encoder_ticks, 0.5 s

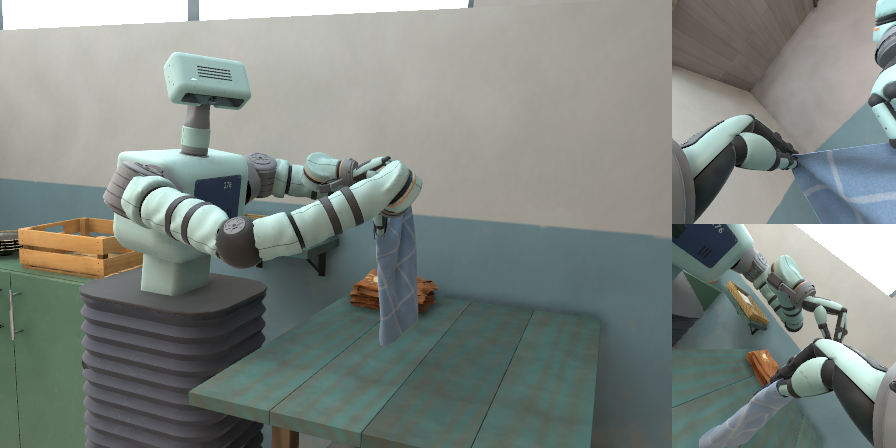R joints 77 30 -31 64 154 -113 -27, 514 -23 1094, -17 38 -91, -37 83 42, 0, tips 11 32 106, 18 40 105, 4 43 106. L joints 78 47 -55 132 44 -130 123, 521 92 1184, 81 6 -58, -57 -5 -82, 0, tips 13 -35 106, 20 -41 105, 3 -40 106. Torso joints 248. Base. Camera 935 -1215 1324, -39 90 -16, 91 40 3
2919,2390,1695,2781,3805,767,1742,0,11,32,106,18,40,105,4,43,106,2937,2579,1426,3551,2544,571,3451,0,13,-35,106,20,-41,105,3,-40,106,248,0,0,2048

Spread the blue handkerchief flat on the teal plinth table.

2922,2384,1694,2779,3799,772,1743,29,13,19,105,18,60,106,4,58,105,2937,2578,1428,3552,2546,569,3451,0,14,-49,101,17,-33,103,4,-36,104,248,0,0,2048
